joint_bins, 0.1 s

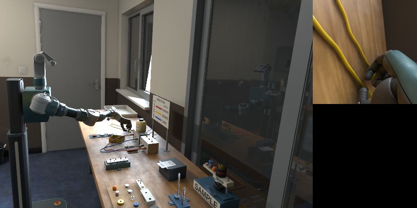R joints 67 -11 -75 45 15 -68 25, 711 121 5, 25 -50 -83, 89 46 -1, 6, tips 17 32 107, 18 63 108, 6 44 74, -10 40 66, -21 39 59. Torso joints 632. Base. Camera 169 -1678 653, 40 90 -20, 92 -39 5

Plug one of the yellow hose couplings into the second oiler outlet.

128 128 126 128 129 129 129 16 128 128 128 128 128 128 128 128 128 128 128 128 128 128 128 129 128 128 128
